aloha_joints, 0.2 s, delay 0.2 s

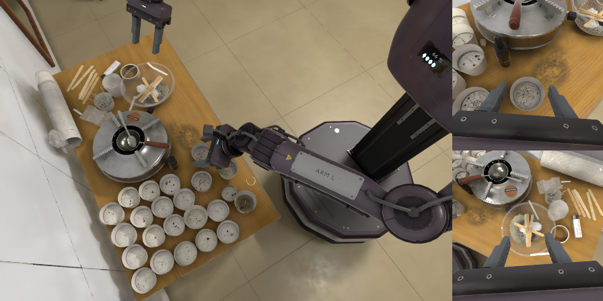R joints 97 83 -108 73 -54 21 -122, 526 -559 187, 45 23 -87, 46 -89 1, 60. L joints 60 -9 -98 56 -23 -29 -93, 532 -253 39, 47 -48 -74, -71 -70 0, 71. Torso joints 588. Camera 643 81 849, -20 -34 -92, -86 51 -1
[1.047, -0.165, -1.712, 0.978, -0.409, -0.499, -1.625, 0.65, 1.689, 1.447, -1.884, 1.267, -0.940, 0.369, -2.128, 0.54, 0.588]

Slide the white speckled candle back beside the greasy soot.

[1.094, -0.049, -1.657, 1.219, -0.505, -0.604, -1.555, 0.65, 1.689, 1.447, -1.884, 1.268, -0.940, 0.368, -2.128, 0.54, 0.588]
